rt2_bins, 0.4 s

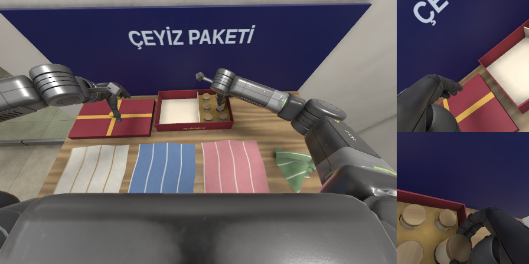R 539 -119 102, 0 0 -100, 88 -47 -1, 37, tips 15 20 124, 24 73 126, 6 71 126, -10 43 56, -22 42 51. L 401 294 212, 0 0 -100, -100 0 0, 96, tips 15 12 123, 21 -106 124, 4 -106 125, -13 -107 122, -28 -104 102. Base. Head 0 60. Camera 65 2 614, 49 0 -87, 0 -100 0

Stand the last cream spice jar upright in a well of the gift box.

0 128 126 123 128 128 128 195 128 128 128 128 128 128 128 128 128 128 128 128 128 128 128 128 128 128 128 128 128 0 128 128 128 128 128 128 128 128 128 128 128 128 128 128 128 128 128 128 128 128
